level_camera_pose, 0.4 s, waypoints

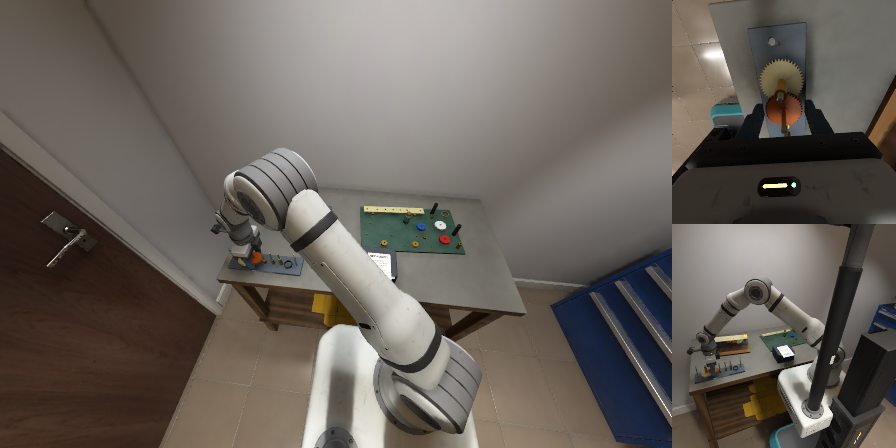R -294 704 419, 0 100 0, 12 0 99, 58. Base. Head 8 51. Camera 746, 0 77 63, 100 0 0
R426676355500600500512500599058 B500500500 E500500

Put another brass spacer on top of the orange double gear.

R427670355500600500512500599058
